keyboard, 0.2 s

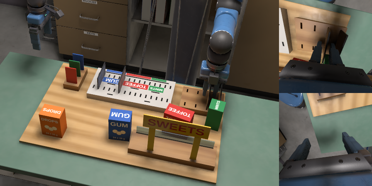R -321 924 1225, 0 100 0, -23 0 -97, 94. L 301 995 1039, 0 100 0, 98 0 -22, 24. Base. Camera 1078, 3 70 72, 100 -5 0

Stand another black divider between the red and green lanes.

L> f17 e1
